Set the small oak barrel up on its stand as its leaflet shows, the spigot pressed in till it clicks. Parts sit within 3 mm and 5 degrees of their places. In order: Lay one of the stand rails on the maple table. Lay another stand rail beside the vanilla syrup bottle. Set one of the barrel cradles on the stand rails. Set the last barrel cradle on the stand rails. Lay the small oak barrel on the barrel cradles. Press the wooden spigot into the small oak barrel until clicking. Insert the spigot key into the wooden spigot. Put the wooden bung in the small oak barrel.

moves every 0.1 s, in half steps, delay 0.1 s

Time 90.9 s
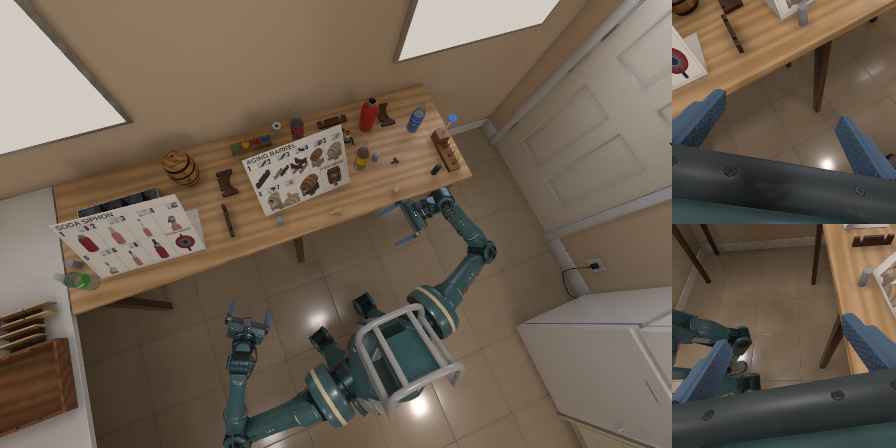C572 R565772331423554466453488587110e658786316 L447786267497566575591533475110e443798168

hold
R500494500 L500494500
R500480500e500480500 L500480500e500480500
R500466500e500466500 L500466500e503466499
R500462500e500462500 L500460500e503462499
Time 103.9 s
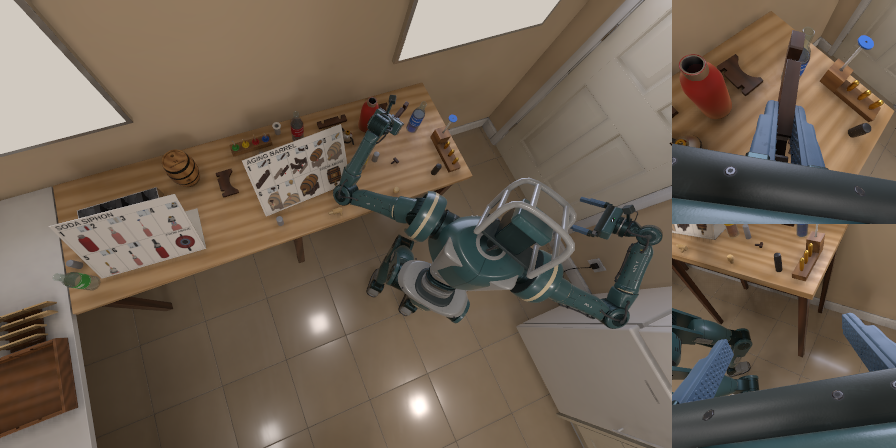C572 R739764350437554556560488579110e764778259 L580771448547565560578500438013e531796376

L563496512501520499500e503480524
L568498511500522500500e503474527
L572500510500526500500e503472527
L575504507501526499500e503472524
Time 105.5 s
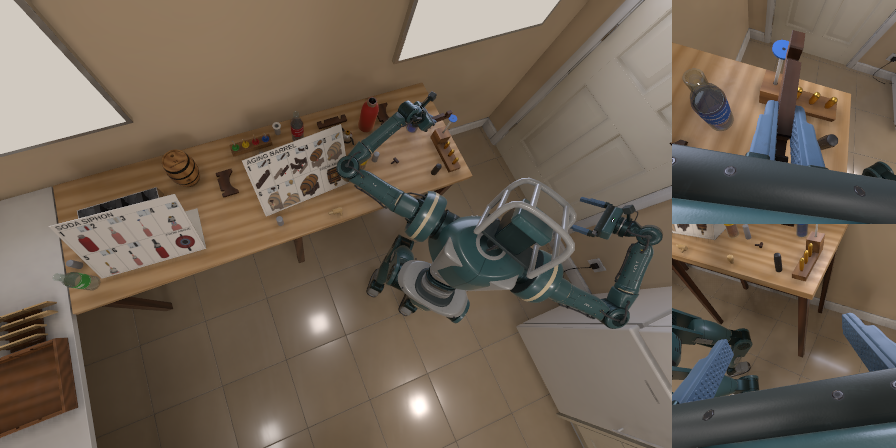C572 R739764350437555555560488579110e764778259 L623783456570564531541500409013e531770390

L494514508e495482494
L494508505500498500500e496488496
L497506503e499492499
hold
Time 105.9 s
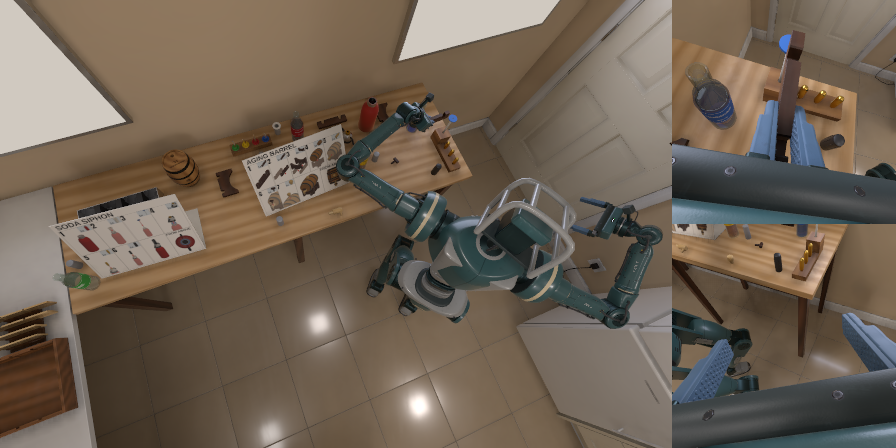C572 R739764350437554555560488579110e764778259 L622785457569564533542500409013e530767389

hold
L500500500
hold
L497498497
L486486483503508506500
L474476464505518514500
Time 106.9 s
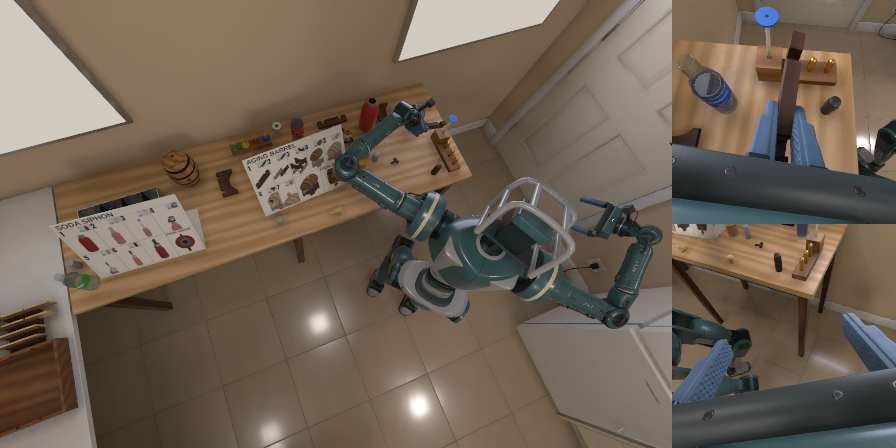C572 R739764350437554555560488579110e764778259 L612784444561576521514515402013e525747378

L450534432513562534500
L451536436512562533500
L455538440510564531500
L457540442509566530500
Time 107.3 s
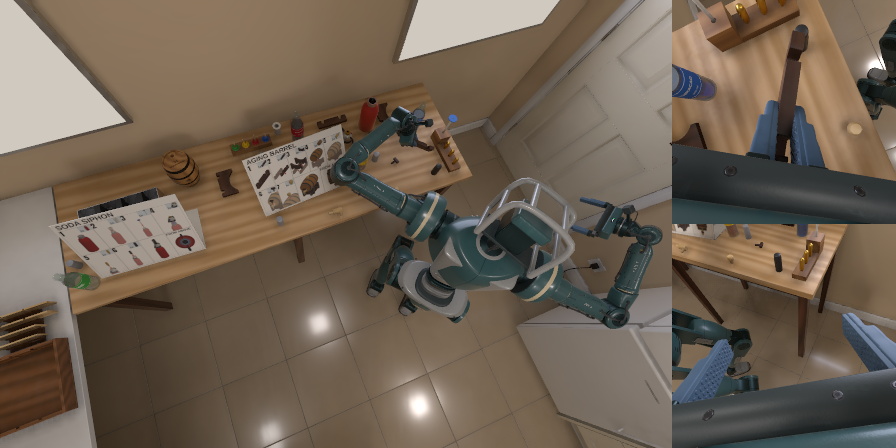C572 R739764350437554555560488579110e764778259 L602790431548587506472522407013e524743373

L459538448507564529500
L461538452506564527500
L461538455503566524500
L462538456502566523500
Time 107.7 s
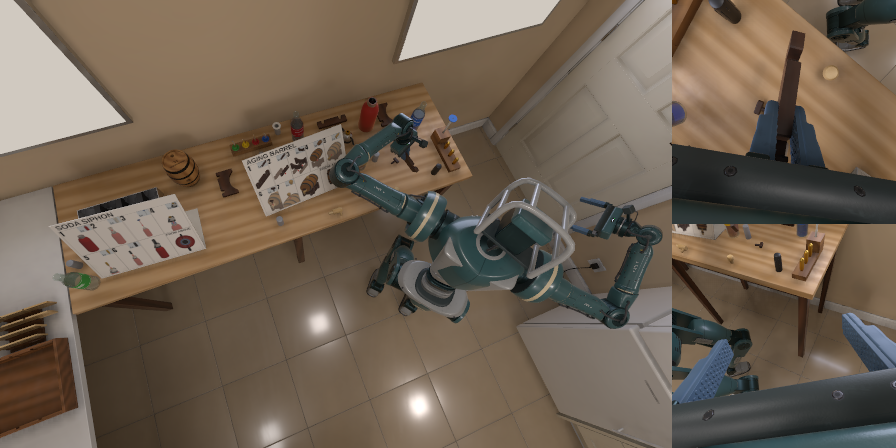C572 R739764350437554556560488579110e764778259 L593798419528596493427516433013e524742372

L466536461502566523500
L467538462499568523500
L469538463495566521500
L469536466495566521500
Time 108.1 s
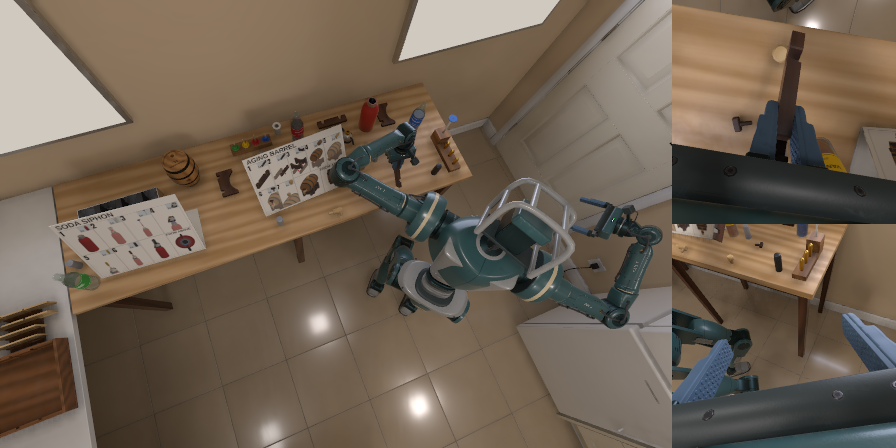C572 R739764350437554555560488579110e764778259 L585808409502599485401500484013e524743374

L470534471492566521500
L471534472491566522500
L474534475488564522500
L475534476487564521500
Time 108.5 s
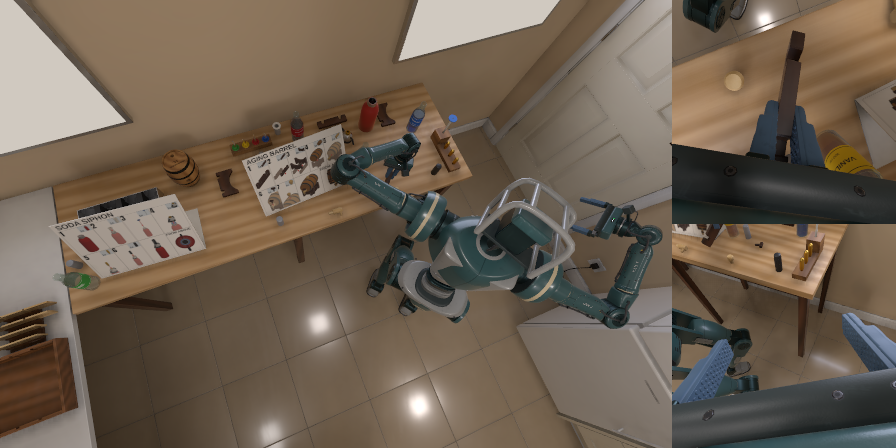C572 R739764350437554555560488579110e764778259 L579814403481597483405486528013e525746377

L478534479485562522500
L479534481482562525500
L479532484479562525500
L481528485478556523500
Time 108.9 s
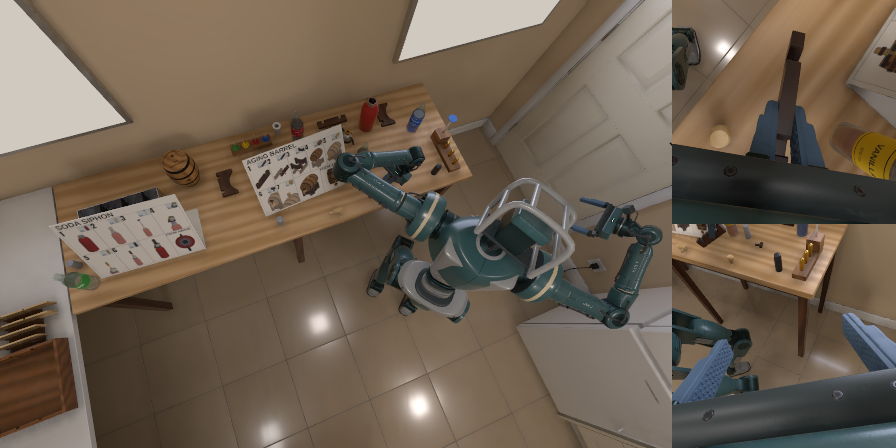C572 R739764350437554555560488579110e764778259 L574823398454588488437478575013e528762386

L489520491485538516500
L496510496493520510500e508524512
L496504498496510504500e505498509
L499504501497508503500e505494512
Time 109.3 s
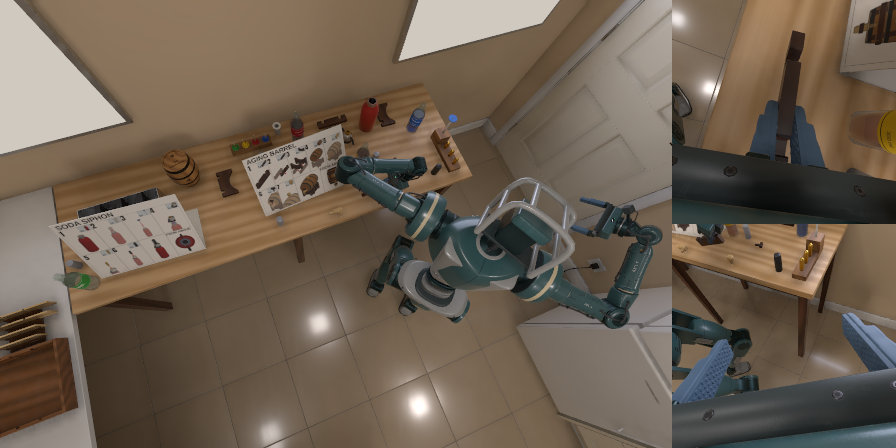C572 R739764350437554555560488579110e764778259 L571827397442581492461481590013e530768389

L499504499496508504500e507496513
L499504499496508504500e507494513
L497504497496508504500
L496504498496508504500e507498510
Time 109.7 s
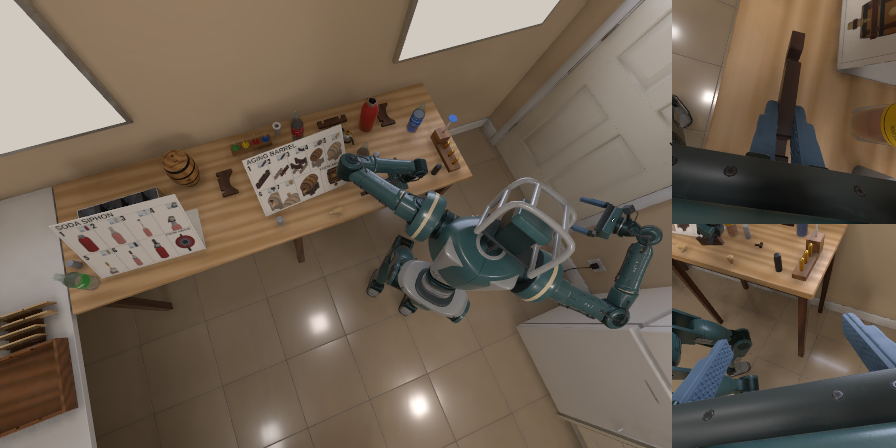C572 R739764350437554555560488579110e764778259 L571828396440580493466482593013e532767391

Re501500499 L496504498497508506500e508492512
L497504500497508506500
L497504497496510504500
L497504497496510504500e507498510
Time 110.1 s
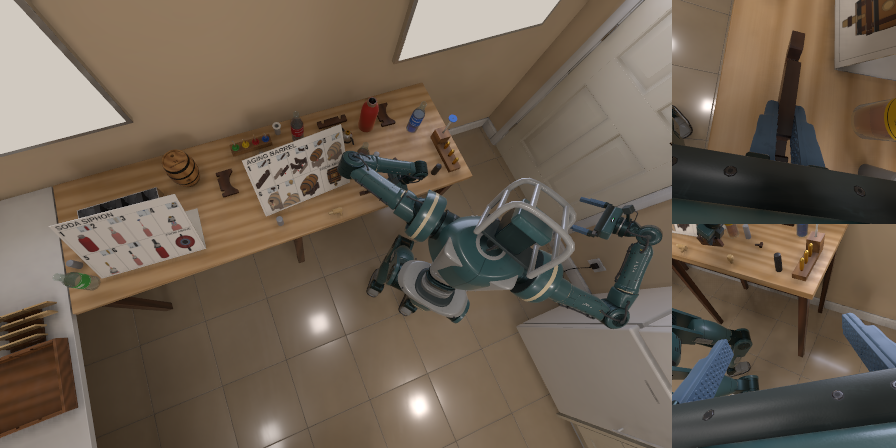C572 R739764350437554556560488579110e764778259 L570829396437577495473484595013e533767393

L499504499496508504500
L496510498488518511500e522494526
L490520495478536520500e539492545
L490520498478538523500e545494548
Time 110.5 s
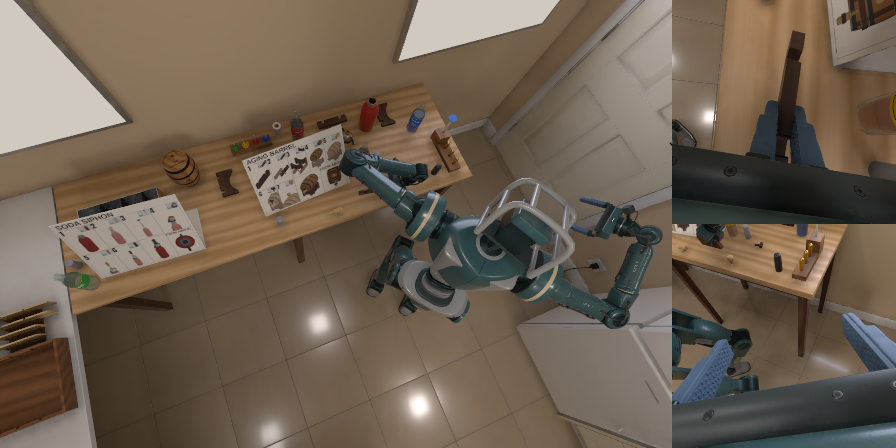C572 R739764350437554555560488579110e764778259 L569831395431573498486490598013e538765399

L493514498484526518500e537502534
L497508497490514510500e522498521
Le507500507
L500500500
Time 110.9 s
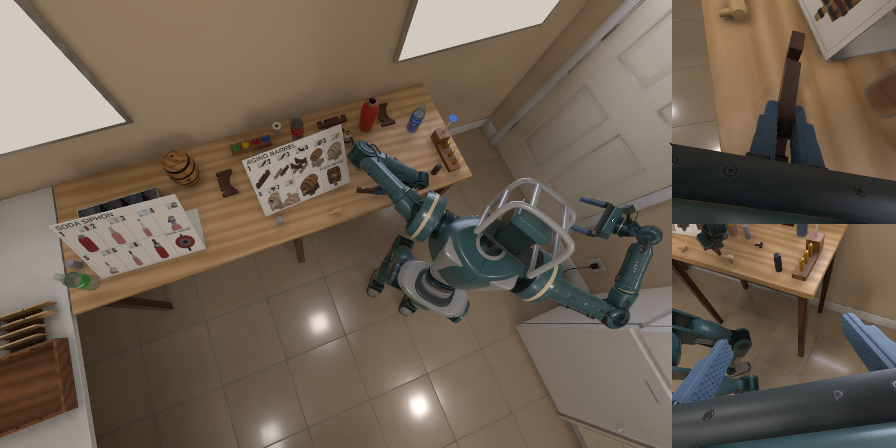C572 R739764350437554556560488579110e764778259 L568834395424565503504500600013e544765404

hold
hold
hold
L499516501
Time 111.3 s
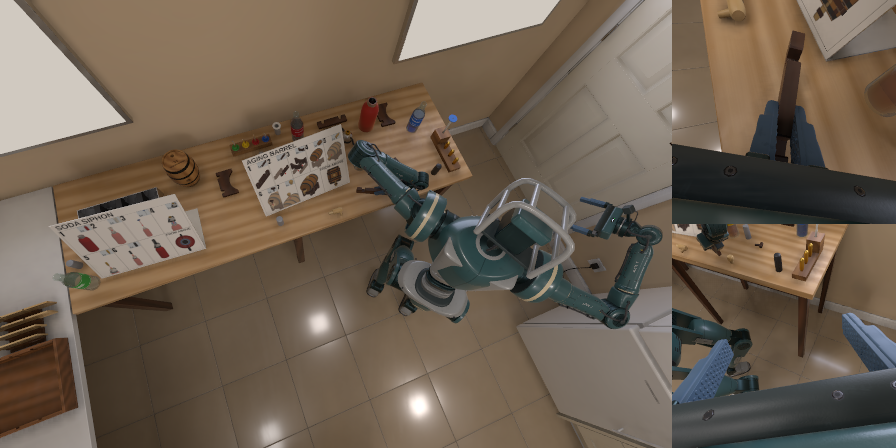C572 R739764350437554556560488579110e764778259 L568834395424565503504500600013e543766403

L496532501
L497534500
L500528500
L500520500
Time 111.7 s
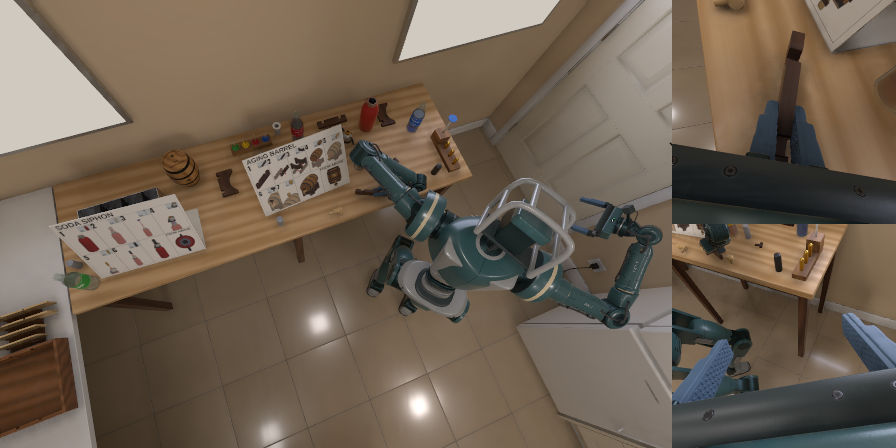C572 R739764350437554555560488579110e764778259 L567840395424565503504500600013e545768405

L500514500
hold
hold
hold
L500510500499500499521
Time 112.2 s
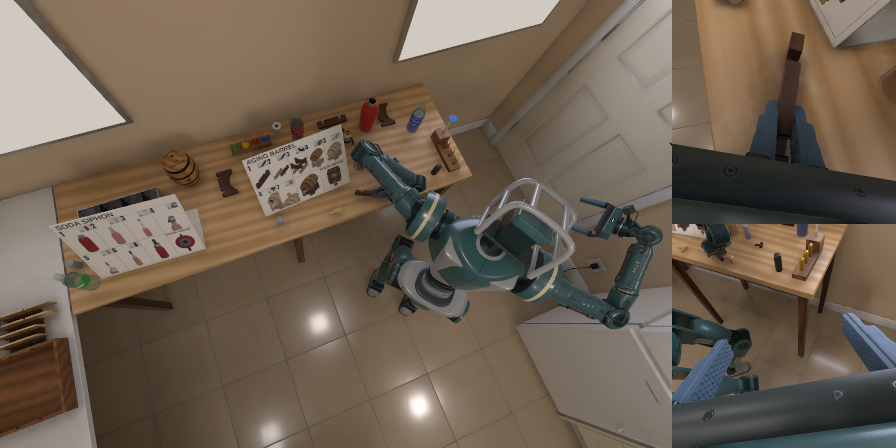C572 R739764350437554556560488579110e764778259 L567841395423564503504500600013e546768405

hold
hold
hold
hold
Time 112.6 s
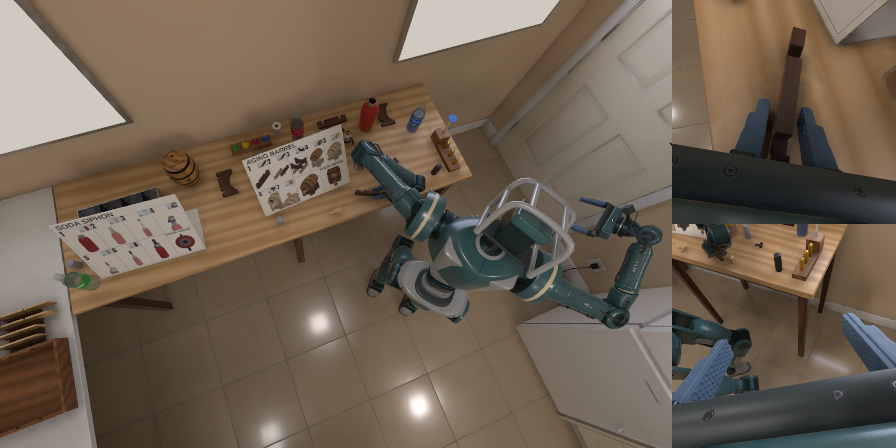C572 R739764350437554555560488579110e764778259 L567842395424565503504501600034e546768406

hold
L500482500
L500464500
L500454500
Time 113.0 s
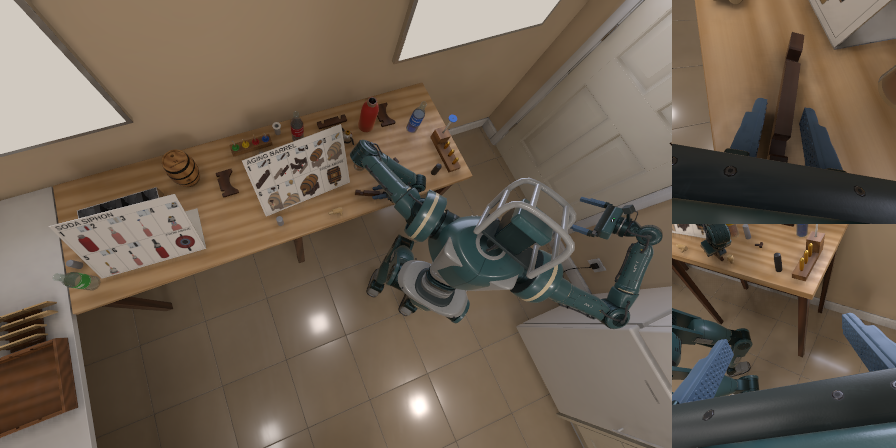C572 R739764350437554555560488579110e764778259 L567840395424565503504501600034e545768405

L500454500503496500518e485478490
L499466499514476492500e472478479
L499480496528454483500
L499484496532442479500
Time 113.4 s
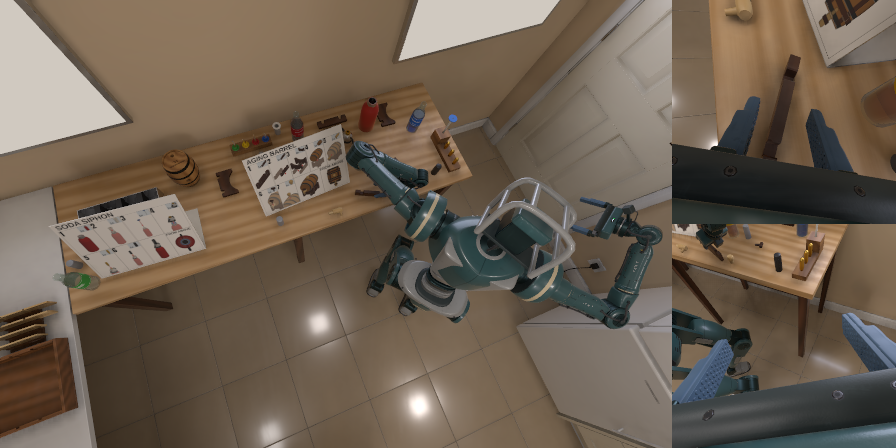C572 R739764350437554555560488579110e764778259 L567831395429570497486490599052e538764398

L497478497530438480500
L497470497532438481500
L497464497530438483500
Re500502500 L496460498529442484500e463504436
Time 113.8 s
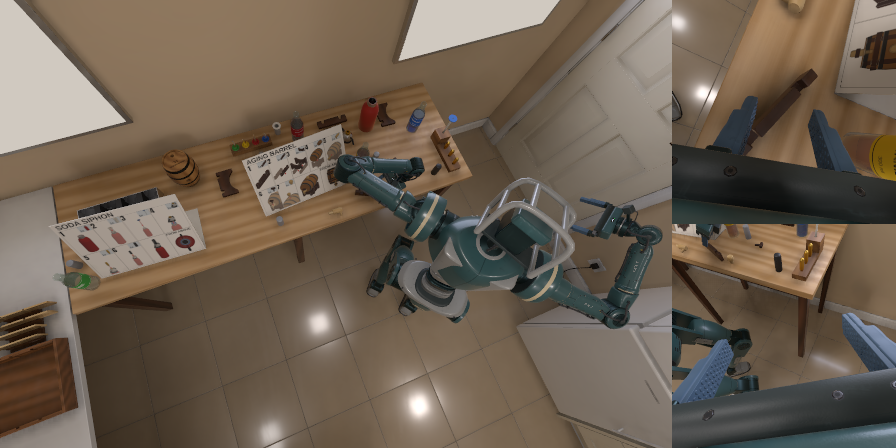C572 R739764350437554556560488579110e764778259 L567825394445582485441475577052e527765383

L496456501526444487500e468498442
L493450501525442485500e472490441
Re500502500 L493442501526440484500e474486437
Re501500501 L490432501525438485500e478482436
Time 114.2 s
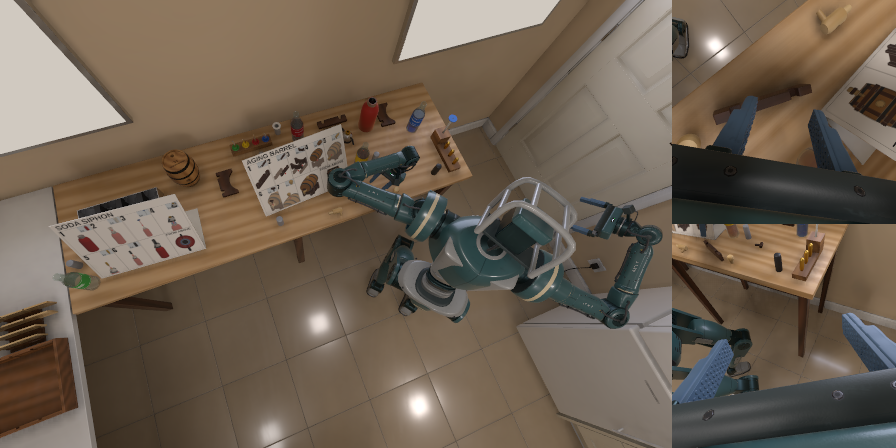C572 R739764350437554555560488579110e763778259 L566815394461590481414471543052e521765373

Re501500501 L489424502525436485500e482482440
Re500502500 L486420505525436485500e485478440
L484416507525434485500e491470440
L483416508523434484500e495464442
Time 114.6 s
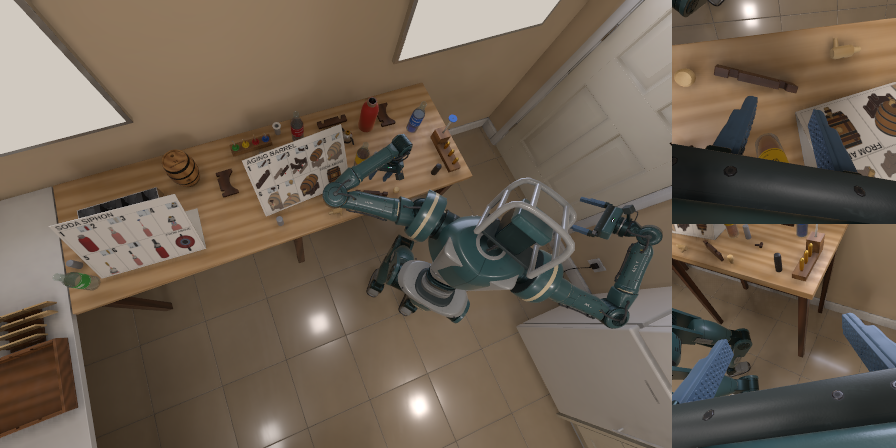C572 R739764350437554556560488579110e764778259 L563798395480597485403479493052e517761359

L480418508523434484500e497456432
L477448508522438485500e503448421
L476486509519444485500e510446411
L480516508513460491500e511460430
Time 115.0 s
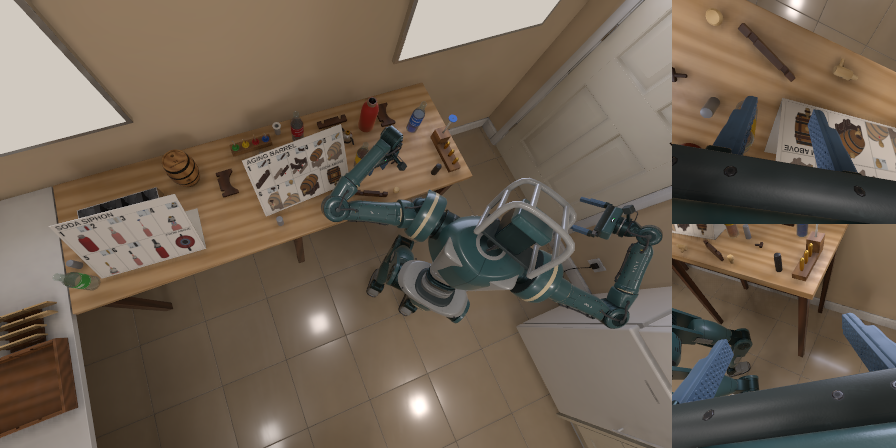C572 R739764350437554556560488579110e764778259 L559784396496600496416495445052e517751344

L490532504506482495500e507486463
L497530503
hold
L500502500501500501500
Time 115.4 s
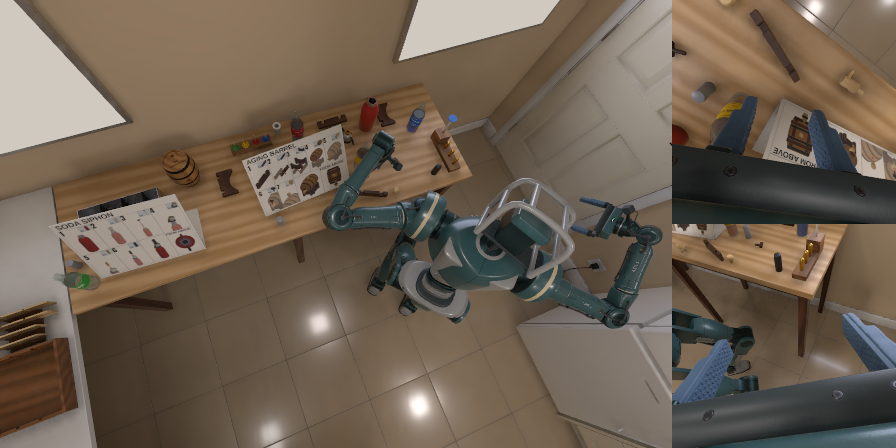C572 R739764350437554555560488579110e764778259 L557790397501600500424500435052e518747334

hold
hold
B504502493
B512505478
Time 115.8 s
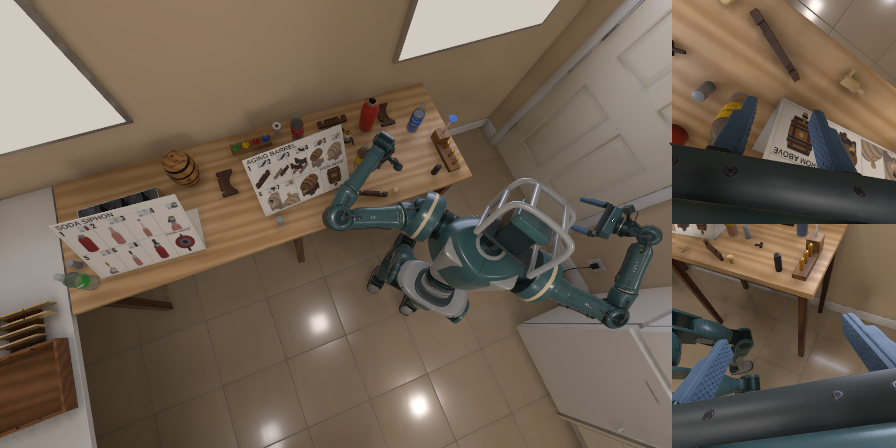C572 R739764349438554556560488579110e763778259 L557790398500600501424500435052e519747335

B523508460
B531511447
B535512441
B533511444
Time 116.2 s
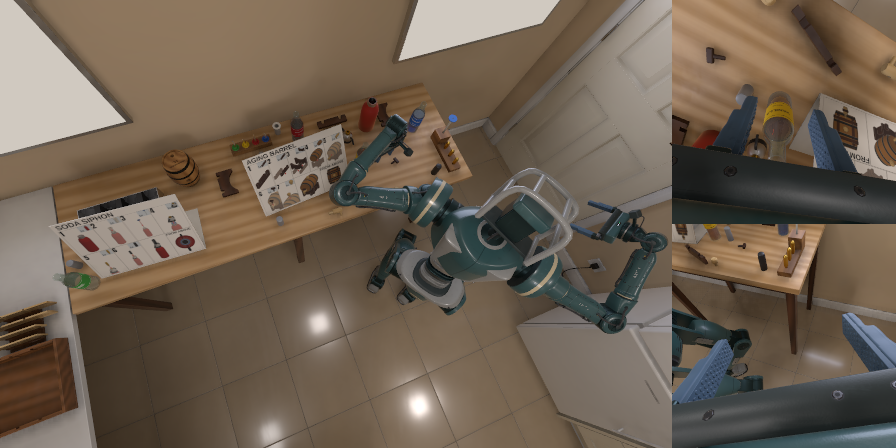C572 R747764347446554564571488569110e758778254 L574790422500600500415500447052e527747365

B527509455
B517506472
hold
hold
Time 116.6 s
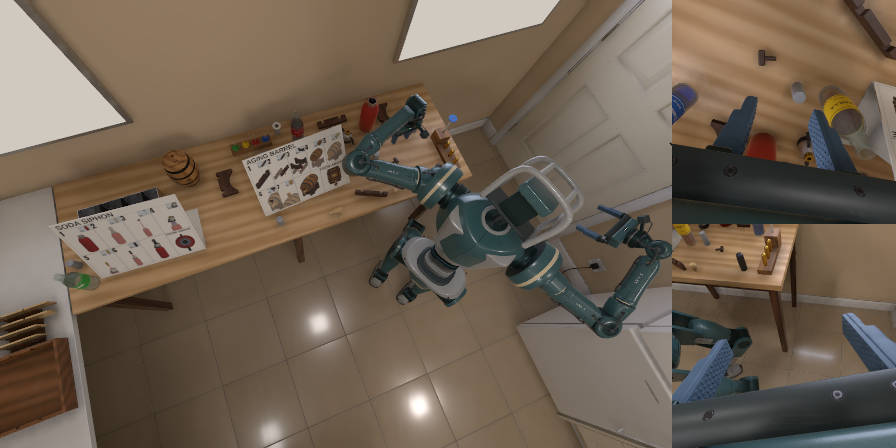C572 R753764345453554569577488562110e754778251 L588790436500600500411500455052e535747383

hold
hold
hold
hold
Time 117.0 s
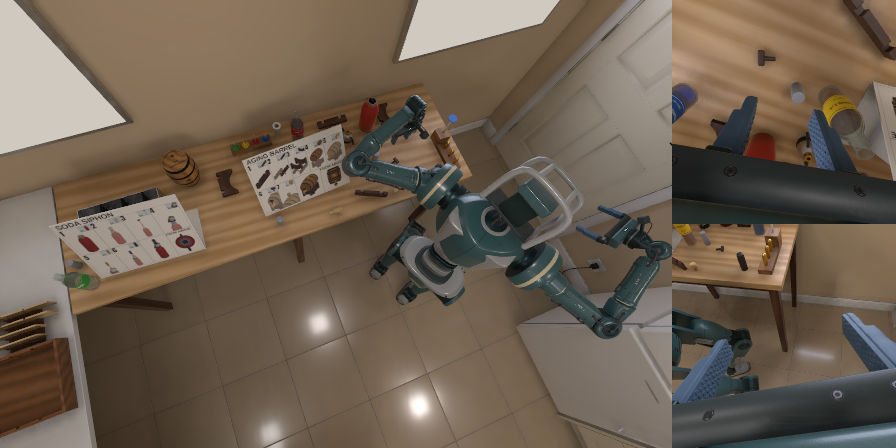C572 R752764345452554569577488563110e754778251 L587790435500600500411500455052e535747383

R479500517501494491460 L486506517499488494500
R460500536502490482460 L474512536498476489500
R449498546503488478460e525496535 L463508545496470488500
R447498549504486476460 L461500549496468488500
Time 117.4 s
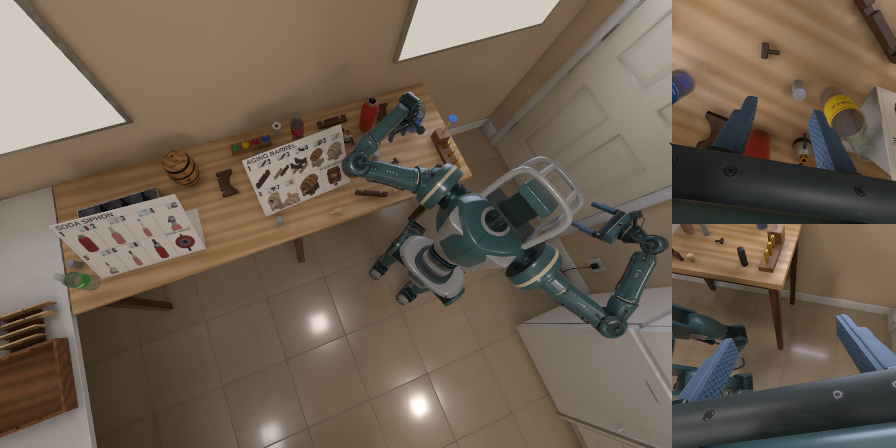C572 R745764351454559567571479567090e757775254 L582791441507600499419505442052e534747382

R446498551504486476460 L463494550496468488500
R436498558504484472460 L455486559494460487500
R420498572507478464462 L442472574493450488500
R411498583506476461500 L435468582491446492500
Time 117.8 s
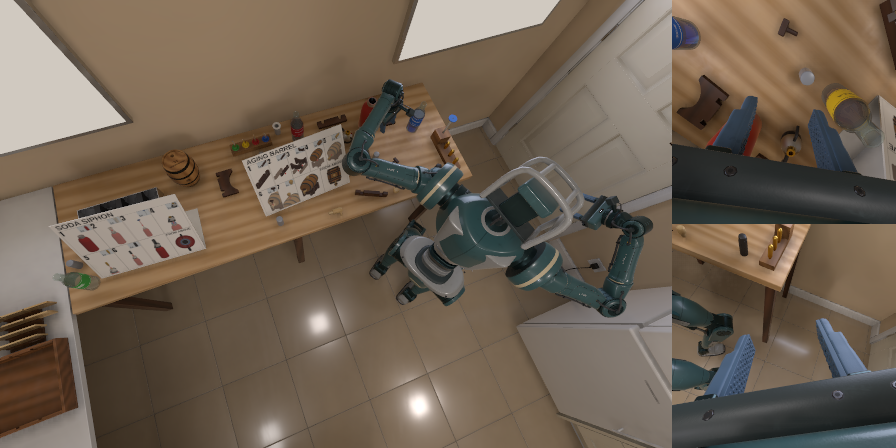C572 R733764362459565564559465573058e764779269 L573789452516599498437509423052e535747385

R408498583506476458500 L433470585491442496500
R408496583506476458500 L429484587490440501500
R409496581506476461500 L428504585492442505500e520504568
R408498586507476459500 L429530583495446508500
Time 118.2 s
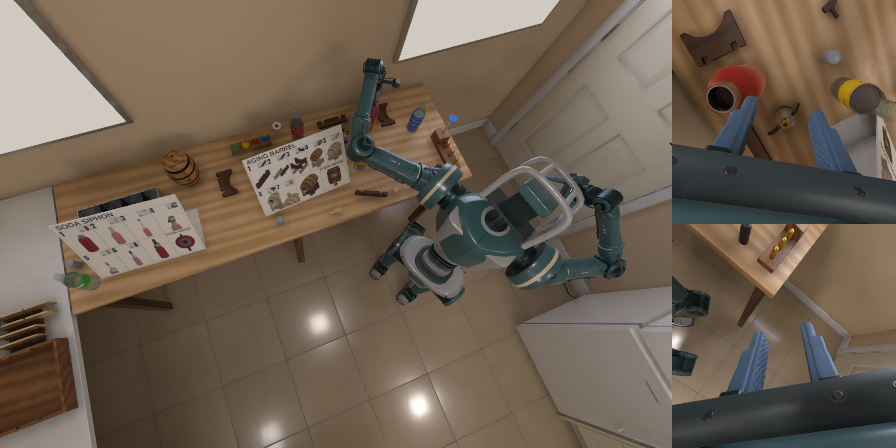C572 R711763382470575559527447580034e768771310 L556784473519598499481502402052e539745401

R409498584507476459500 L437556576495450511500
R409498584507476459500 L444576564496456514500
R412498584505476460500 L452590555497464515500
R411496585505476460500 L457598548498470513500
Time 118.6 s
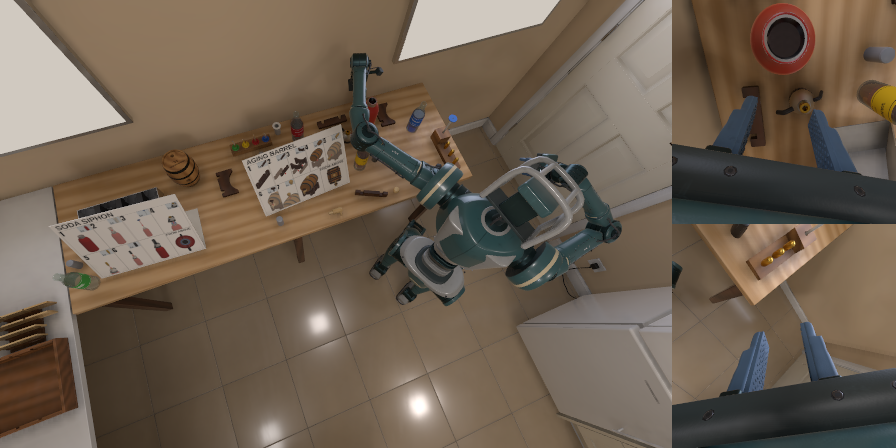C572 R693763398482579559498440580034e761761332 L545796486512599499511498401052e543747410

R411496585507476459500 L461602541500474512500
R412496584506476461500 L467604536500478512500
R417494580505478463500 L472600532500480512500
R433496566505482470500 L479584525501486510500
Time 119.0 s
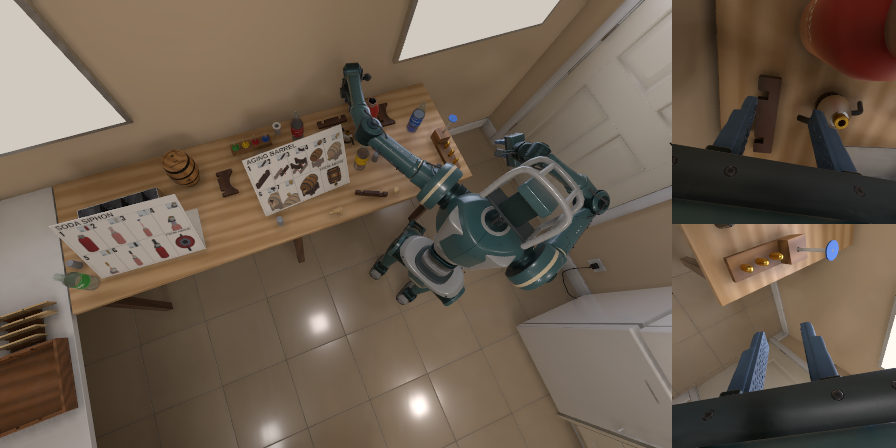C572 R674762416497580560466443575034e742747353 L537818494504600500530498405052e548754421

R453496546506486480500 L487558516501492506500
R478496524504492491500 L495530508502496504500
R495498508 L498510503501498503500
R501500503
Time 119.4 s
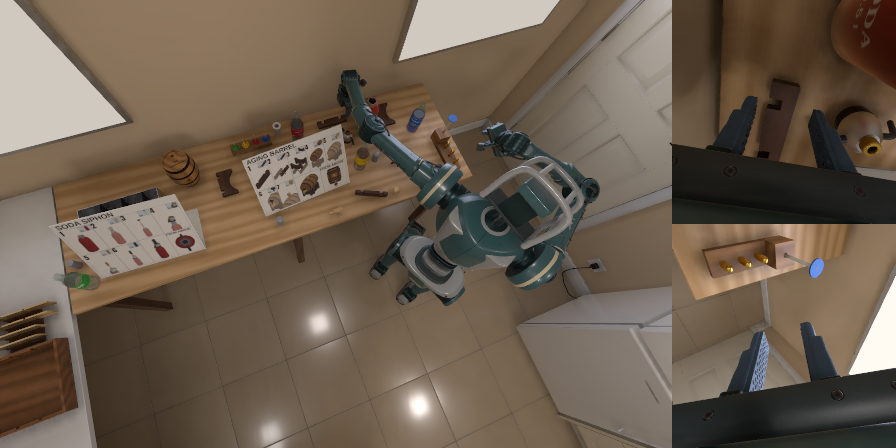C572 R665762424503579562452447570034e729740360 L534829498500600500536500407052e552760427

hold
hold
L498510499
L498528499
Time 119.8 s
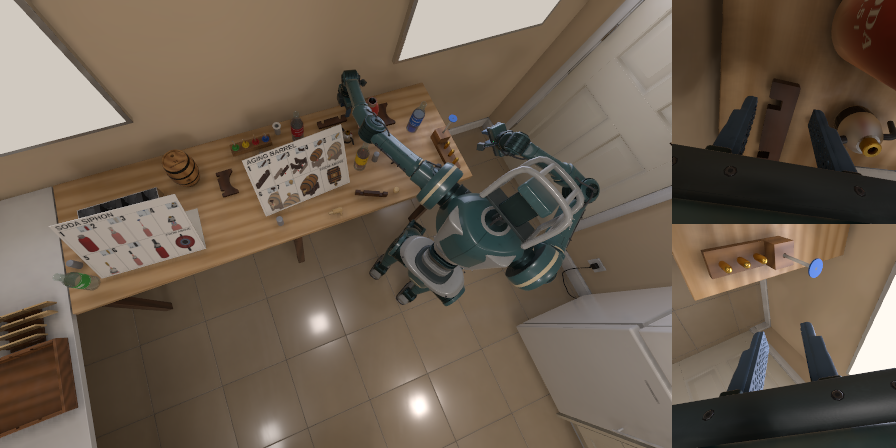C572 R665762425502579562453446570034e729741360 L534829498500600500536500407052e552760427

L499542497
L499544497501502498500
L498542499
L498540499
